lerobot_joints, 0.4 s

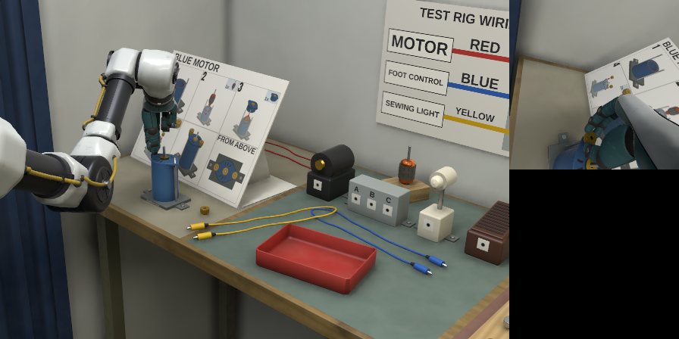R joints 56 8 70 16 -88 -15, 672 -270 980, 0 -1 -100, 97 26 -1, 12, tips 14 32 124, 24 59 126, 7 59 125, -10 42 56, -22 41 51. Torso joints 329. Base. Camera -661 -599 1477, 92 7 -38, 8 -100 2
{"j1.pos": 55.6, "j2.pos": 8.1, "j3.pos": 70.4, "j4.pos": 16.3, "j5.pos": -88.0, "j6.pos": -15.4, "grip.pos": 12, "thumb_x.pos": 14.1, "thumb_y.pos": 32.1, "thumb_z.pos": 124.3, "index_x.pos": 23.6, "index_y.pos": 58.7, "index_z.pos": 125.5, "middle_x.pos": 6.8, "middle_y.pos": 59.2, "middle_z.pos": 125.3, "ring_x.pos": -9.9, "ring_y.pos": 42.1, "ring_z.pos": 56.4, "little_x.pos": -22.0, "little_y.pos": 41.2, "little_z.pos": 51.2, "t1.pos": 329.1, "forward.pos": 0.0, "left.pos": 0.0, "turn_left.pos": 0.0}

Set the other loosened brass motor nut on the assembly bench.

{"j1.pos": 59.4, "j2.pos": 11.3, "j3.pos": 65.1, "j4.pos": 28.2, "j5.pos": -90.6, "j6.pos": -30.4, "grip.pos": 0, "thumb_x.pos": 13.7, "thumb_y.pos": 45.1, "thumb_z.pos": 120.3, "index_x.pos": 22.2, "index_y.pos": 52.2, "index_z.pos": 123.5, "middle_x.pos": 6.2, "middle_y.pos": 52.9, "middle_z.pos": 122.7, "ring_x.pos": -10.0, "ring_y.pos": 41.8, "ring_z.pos": 56.5, "little_x.pos": -21.6, "little_y.pos": 41.3, "little_z.pos": 50.9, "t1.pos": 329.1, "forward.pos": 0.0, "left.pos": 0.0, "turn_left.pos": 0.0}
